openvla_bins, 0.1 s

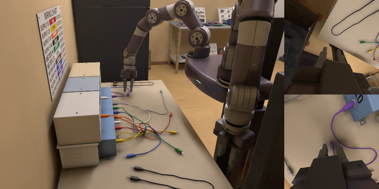R -88 -29 1404, -6 99 13, -99 -7 12, 30. L 260 187 685, 6 80 59, -55 -47 69, 32. Base. Camera 1415, 1 -90 -43

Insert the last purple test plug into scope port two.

128 131 129 128 128 128 81 128 128 128 128 128 128 86 128 128 128
